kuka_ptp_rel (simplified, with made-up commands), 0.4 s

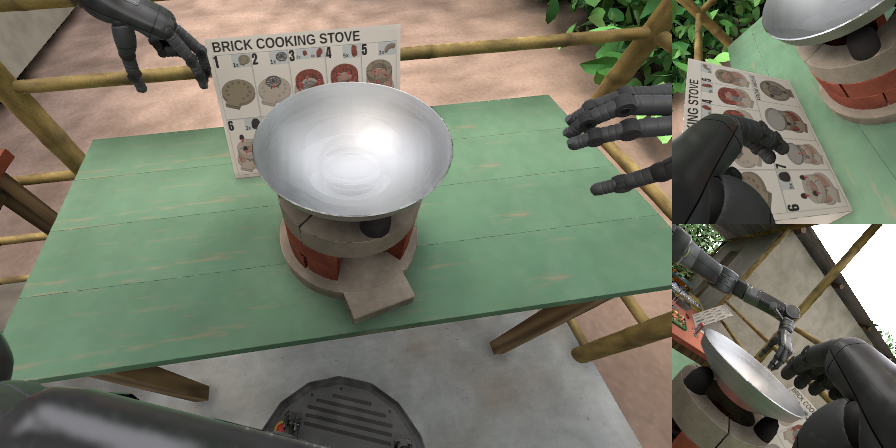R joints 45 63 -23 99 -33 74 112, 409 -221 1086, 6 72 -69, -5 69 72, 85, tips 15 -4 125, 21 97 125, 4 97 126, -13 98 122, -27 95 107. L joints 106 61 -87 68 122 -86 -58, 519 383 1059, 0 0 -100, -37 93 0, 85, tips 15 4 125, 24 -96 126, 6 -96 125, -10 -40 66, -21 -39 60. Torso joints 262. Base. Head 11 52. Camera 98 15 1340, 56 12 -82, 20 -98 -1

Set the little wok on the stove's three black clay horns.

R: PTP_REL {A1 -0.11, A2 0.09, A3 0.09, A4 -0.02, A5 0.08, A6 0.07, A7 -0.07}
